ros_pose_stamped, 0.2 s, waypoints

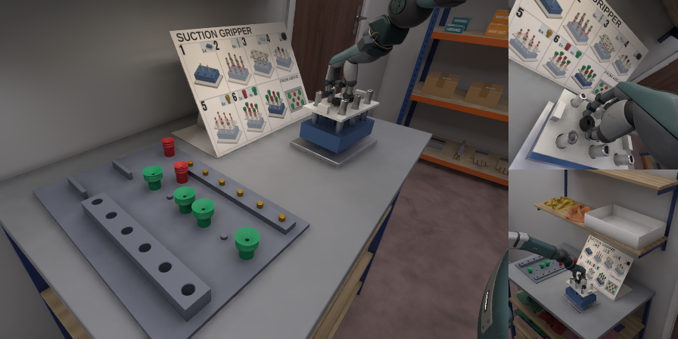R 558 -135 137, 0 0 -100, 96 -29 0, 5, tips 5 32 125, 27 59 125, 6 45 70. Base. Camera 224 507 365, 57 -62 -54, -71 -70 5
pose: {position: {x: 0.5581, y: -0.1349, z: 0.1373}, orientation: {x: 0.802, y: 0.597, z: 0.000, w: 0.000}}
gripper: {position: 0.0049}
thumb: {thumb_x: 0.0045, thumb_y: 0.0323, thumb_z: 0.1247}
index: {index_x: 0.0266, index_y: 0.0591, index_z: 0.1254}
middle: {middle_x: 0.0064, middle_y: 0.0451, middle_z: 0.0697}
base: {forward: 0.0000, left: 0.0000, turn_left: 0.000}

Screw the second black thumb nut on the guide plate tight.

pose: {position: {x: 0.5579, y: -0.1347, z: 0.1370}, orientation: {x: 0.802, y: 0.597, z: -0.001, w: 0.000}}
gripper: {position: 0.0000}
thumb: {thumb_x: 0.0176, thumb_y: 0.0453, thumb_z: 0.1211}
index: {index_x: 0.0201, index_y: 0.0456, index_z: 0.1194}
middle: {middle_x: 0.0064, middle_y: 0.0451, middle_z: 0.0689}
